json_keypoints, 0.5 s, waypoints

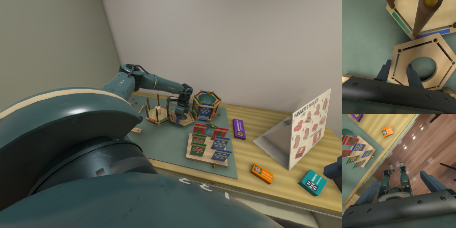R 330 -125 398, 0 0 -100, 0 -100 0, 110. L 458 401 51, -21 -3 -98, 89 41 -21, 41. Base. Head 48 44. Camera 84 61 594, 48 54 -69, 74 -67 0
{"right": {"points": [329.6, -125.5, 517.7, 329.6, -60.5, 397.8, 329.6, -190.5, 397.7]}, "left": {"points": [483.7, 404.3, 168.4, 485.2, 413.7, 44.9, 430.7, 388.4, 57.6]}, "base": [0.0, 0.0, 0.000], "head": [0.838, 0.766]}

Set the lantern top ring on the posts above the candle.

{"right": {"points": [329.5, -125.6, 517.8, 329.5, -60.5, 397.8, 329.5, -190.5, 397.7]}, "left": {"points": [466.7, 384.6, 325.1, 464.5, 392.3, 202.6, 418.8, 371.1, 212.9]}, "base": [0.1, 0.0, 0.000]}
